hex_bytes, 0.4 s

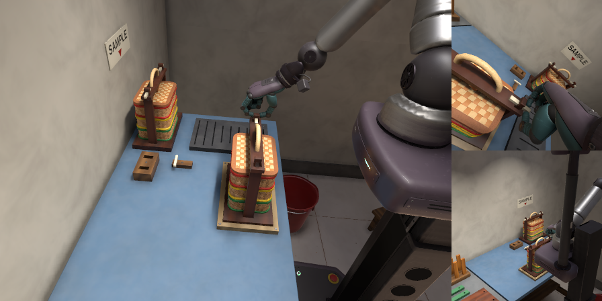R 122 495 770, -7 100 3, -100 -7 4, 3, tips 18 33 106, 18 59 108, 6 44 65, -10 41 57, -21 38 54. Base. Camera 717, 4 63 77, 100 -6 0

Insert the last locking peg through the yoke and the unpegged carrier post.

7ED8027F3800800800F498008008007FF8117FF8007FF8518027F18387F2806829800800800
